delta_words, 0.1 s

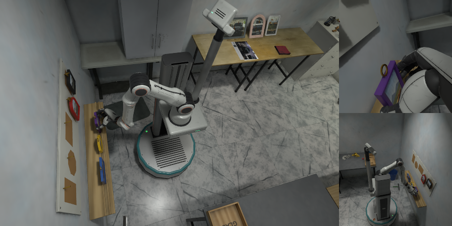R -392 1307 674, -75 63 -20, -25 0 97, 94, tips 22 11 177, 30 126 178, 6 126 178, -17 119 173, -39 121 155. Base. Camera 1419, 11 85 51, 99 -12 0

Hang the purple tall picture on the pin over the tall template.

R right 1 up 13 close 15t501529498i500483500m500488499r500500500l500500500 B500500500
